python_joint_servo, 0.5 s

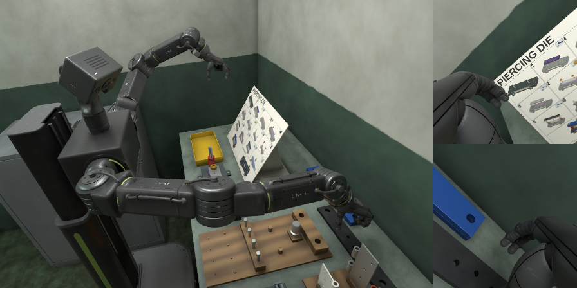R joints 96 31 -113 42 91 -46 18, 737 -338 61, 0 -11 -99, 100 -6 0, 60, tips 12 3 105, 20 76 105, 5 75 105, -8 34 55, -18 33 50. L joints 150 62 -120 99 -81 79 -148, 500 327 334, 0 0 -100, -100 0 0, 65, tips 13 0 104, 20 -78 105, 5 -78 105, -8 -34 56, -18 -33 50. Torso joints 609. Base. Camera 312 -739 680, 12 83 -54, 98 -19 -9
right.servo_j([1.673, 0.533, -1.973, 0.734, 1.587, -0.804, 0.321])
right.gripper.move(0.060)
right.move_thumb(0.012, 0.003, 0.105)
right.move_index(0.020, 0.076, 0.105)
right.move_middle(0.005, 0.075, 0.105)
right.move_ring(-0.008, 0.034, 0.055)
right.move_little(-0.018, 0.033, 0.050)
left.servo_j([2.626, 1.088, -2.102, 1.720, -1.407, 1.381, -2.577])
left.gripper.move(0.065)
left.move_thumb(0.013, 0.000, 0.104)
left.move_index(0.020, -0.078, 0.105)
left.move_middle(0.005, -0.078, 0.105)
left.move_ring(-0.008, -0.034, 0.056)
left.move_little(-0.018, -0.033, 0.050)
torso.move(0.609)
base.move(0.000, 0.000, 0.000)

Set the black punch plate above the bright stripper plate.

right.servo_j([1.664, 0.546, -1.942, 0.695, 1.612, -0.809, 0.200])
right.gripper.move(0.059)
right.move_thumb(0.013, 0.003, 0.105)
right.move_index(0.020, 0.075, 0.105)
right.move_ring(-0.008, 0.034, 0.056)
left.move_index(0.020, -0.079, 0.105)
left.move_ring(-0.009, -0.034, 0.055)
left.move_little(-0.017, -0.033, 0.049)
base.move(0.000, 0.000, 0.001)
